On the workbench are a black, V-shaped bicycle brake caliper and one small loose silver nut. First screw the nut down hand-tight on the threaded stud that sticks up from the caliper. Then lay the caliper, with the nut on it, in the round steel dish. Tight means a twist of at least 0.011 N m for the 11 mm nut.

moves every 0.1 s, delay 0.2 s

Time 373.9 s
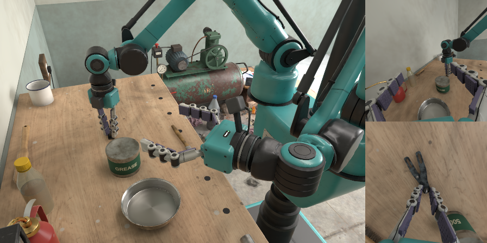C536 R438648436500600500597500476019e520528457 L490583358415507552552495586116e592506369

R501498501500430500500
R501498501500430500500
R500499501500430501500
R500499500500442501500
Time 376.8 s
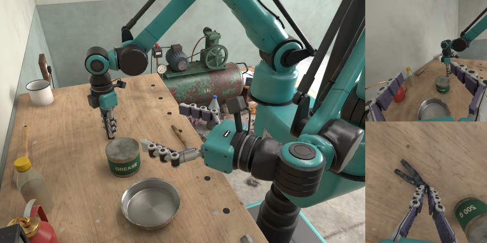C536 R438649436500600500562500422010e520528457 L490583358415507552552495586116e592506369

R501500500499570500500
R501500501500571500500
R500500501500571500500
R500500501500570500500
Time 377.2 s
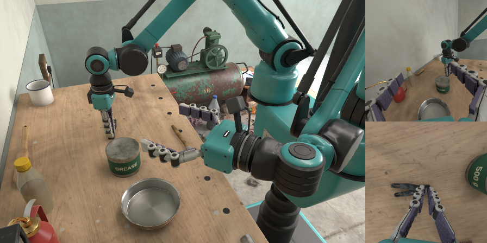C536 R438649436500600500487500401010e520528457 L490583358415507552552495586116e592506369

R500500501500570500500
R501500501500570500500
R501500501500570500500
R501500501500570500500
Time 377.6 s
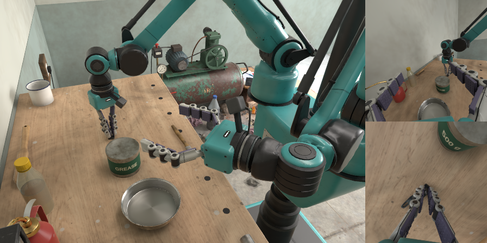C536 R438649436500600500419500441010e520528457 L490583358415507552552495586116e592506369

R501500501500570500500
R501499501500571500500
R501499501500567500500
R501499501500548500500
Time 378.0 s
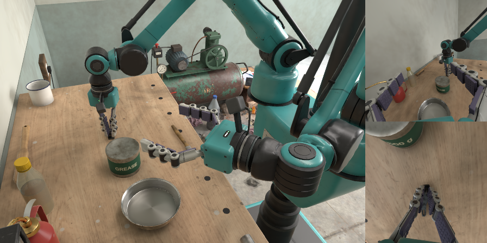C536 R438649436500600500401500517010e520528457 L490583358415507552552495586116e592506369

R501499501500526500500
hold
hold
hold
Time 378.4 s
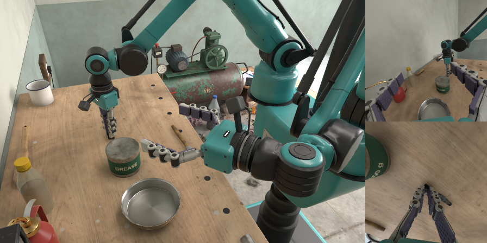C536 R438649436500600500429500570010e520528457 L490583358415507552552495586116e592506369

hold
R501498501500500500509
hold
hold
hold
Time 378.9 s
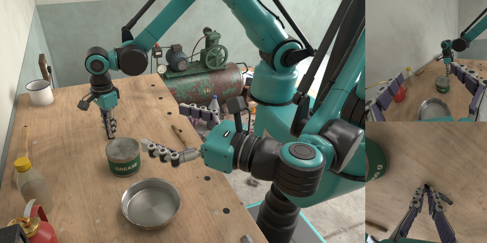C536 R438649436500600500430500572012e520528457 L490583358415507552552495586116e592506369

R501499500500488500500
R501499500500467501500
R501499500500447501500
R501498500500435500500
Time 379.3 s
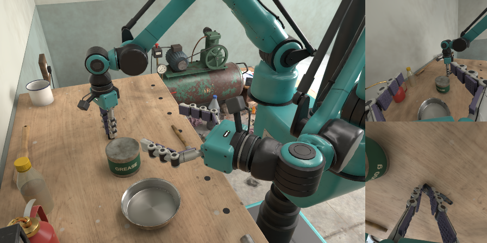C536 R438649437500600500429500570019e520528457 L490583358415507552552495586116e592506369

R501498500500431500500
R500498500500430500500
R500498500500430500500
R501498501500430500500
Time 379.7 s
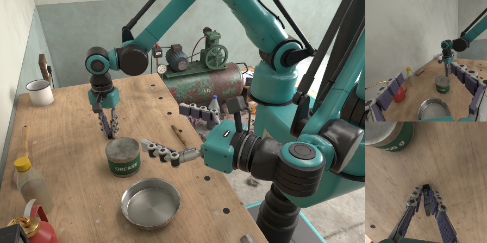C536 R438649436500600500401500512019e520528457 L490583358415507552552495586116e592506369

R501498501500430500500
R501498501500430500500
R501498500500430500500
R501499500500430501500
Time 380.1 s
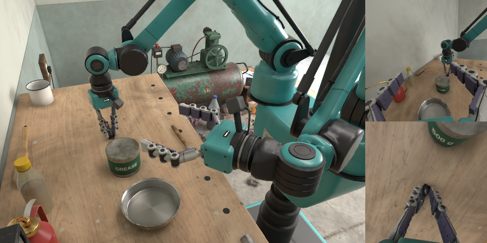C536 R438649436500600500423500437019e520528457 L490583358415507552552495586116e592506369

R501499500500430501500
R501498500500430500500
R501498500500430500500
R501498500500430500500
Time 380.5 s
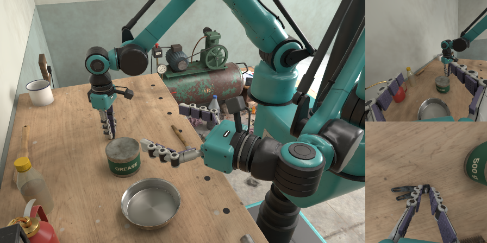C536 R438649436500600500492500400019e520528457 L490583358415507552552495586116e592506369

R501499501500430500500
R501498501500430500500
R501498501500429501500
R500498500500429501500
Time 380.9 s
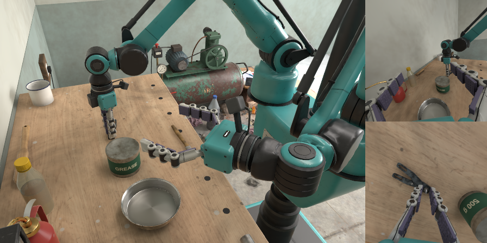C536 R438649436500600500566500425019e520528457 L490583358415507552552495586116e592506369

R501498500500430501500
R501498500500430500500
R501498500500430500500
R501498501500430500500
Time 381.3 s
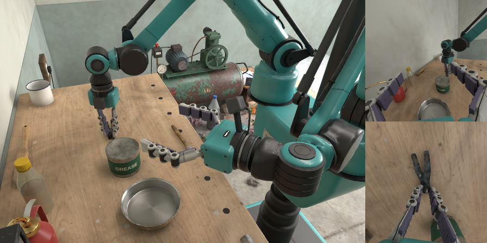C536 R438648436500600500600500496019e520528457 L490583358415507552552495586116e592506369

R501499501500430500500
R501499501500430501500
R501499500500442501500
R501498500500463500500
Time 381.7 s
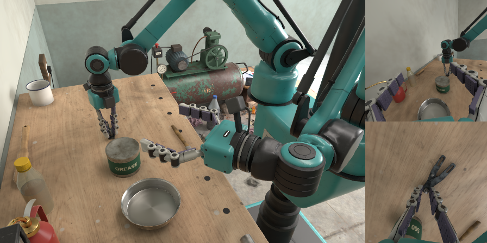C536 R438648436500600500572500569019e520528457 L490583358415507552552495586116e592506369

R501498500500483500500
hold
hold
hold
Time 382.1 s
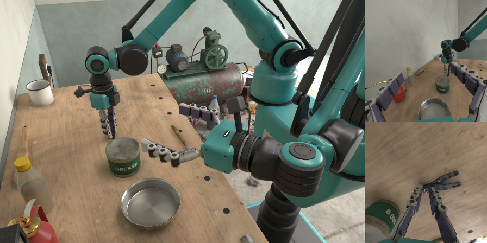C536 R438648436500600500528500596019e520528457 L490583358415507552552495586116e592506369

R501498501500500500489
hold
hold
hold
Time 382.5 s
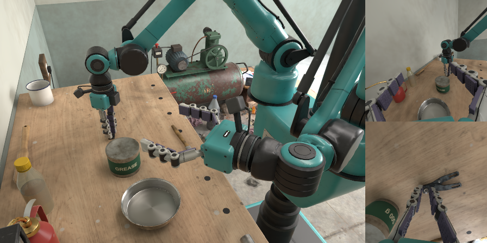C536 R438648436500600500527500596013e520528457 L490583358415507552552495586116e592506369

R500499500500504500500
R500499500500522500497
R500500500500544500500
R501500500500560500500
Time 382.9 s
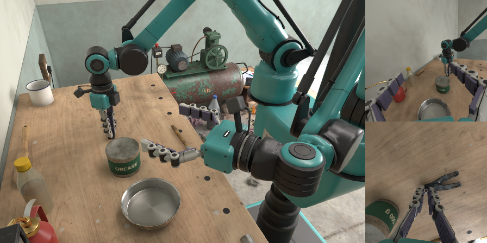C536 R438648436500600500530500595010e520528457 L490583358415507552552495586116e592506369

R501500500500567500500
R501500500500570500500
R501500500500570500500
R501500500500570500500
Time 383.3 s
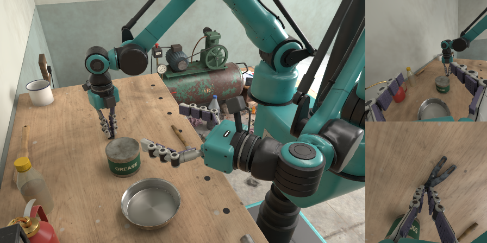C536 R438648436500600500582500557010e520528457 L490583358415507552552495586116e592506369

R501500500500570500500
R501500500500571500500
R501500500500571500500
R501500500500570500500
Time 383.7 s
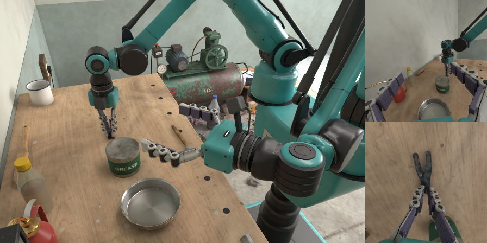C536 R438648436500600500598500481010e520528457 L490583358415507552552495586116e592506369

R501500500499570500500
R501500500499570500500
R501500500499570500500
R501500500500570499500
